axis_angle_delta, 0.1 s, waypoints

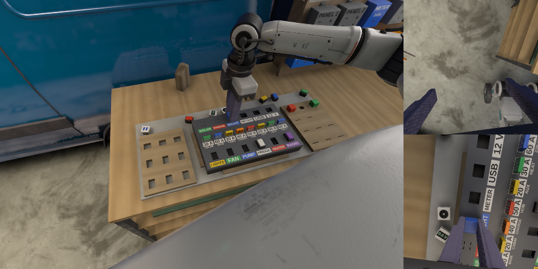R 451 -312 63, 0 0 -100, -98 21 0, 21. L 350 400 276, 0 0 -100, 20 -98 0, 128. Base. Head -28 53. Camera 135 -35 505, 53 -28 -80, -47 -88 0

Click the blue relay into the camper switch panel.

right position: 0.0 0.0 0.2; rotation: -0.47 0.47 0.74 0.3; gripper: 3.4
left position: -0.1 0.0 -0.1; rotation: -0.10 0.14 -0.99 0.9
base: 0.0 0.0 0.0
head: -0.1 0.0
